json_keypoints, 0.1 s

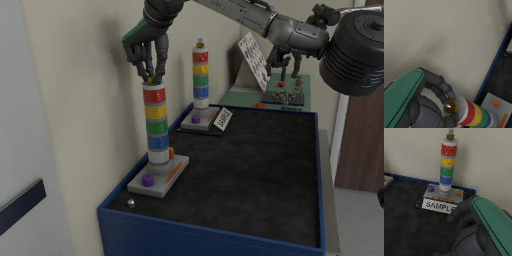R 426 -252 171, 7 49 -87, 99 -14 0, 39, tips 15 9 125, 15 84 126, 6 44 74, -10 40 66, -21 39 59. L 687 149 259, 0 1 -100, -83 56 1, 21, tips 15 -29 124, 24 -65 125, 6 -65 125, -10 -43 56, -22 -41 51. Base. Camera 399 823 461, 26 -87 -41, -96 -28 -3
{"right": {"points": [417.9, -311.3, 274.9, 396.5, -248.0, 170.9, 455.3, -256.5, 170.6], "thumb": [15.4, 9.4, 124.5], "index": [15.2, 83.8, 125.7], "middle": [6.5, 43.7, 74.4], "ring": [-10.0, 40.1, 65.7], "little": [-21.4, 39.0, 59.2]}, "left": {"points": [687.1, 147.8, 379.3, 669.7, 159.9, 259.4, 703.6, 137.2, 259.1], "thumb": [15.1, -29.5, 123.9], "index": [24.1, -65.3, 124.9], "middle": [6.4, -65.2, 124.8], "ring": [-10.4, -42.8, 55.9], "little": [-21.8, -41.4, 50.9]}, "base": [0.0, 0.0, 0.000]}

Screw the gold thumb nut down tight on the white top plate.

{"right": {"points": [417.6, -311.0, 275.1, 396.3, -247.8, 171.1, 455.1, -256.3, 170.8], "thumb": [15.5, 9.5, 124.5], "index": [15.3, 84.0, 125.7], "middle": [6.5, 43.7, 73.7], "ring": [-10.1, 40.3, 65.7], "little": [-21.1, 39.0, 59.2]}, "left": {"points": [686.3, 147.7, 378.9, 665.2, 155.9, 258.9, 707.5, 141.3, 258.8], "thumb": [15.2, -27.1, 123.9], "index": [24.1, -67.8, 124.8], "middle": [6.4, -67.7, 124.8], "ring": [-10.1, -42.5, 56.0], "little": [-21.4, -41.4, 50.9]}, "base": [0.0, 0.1, 0.000]}
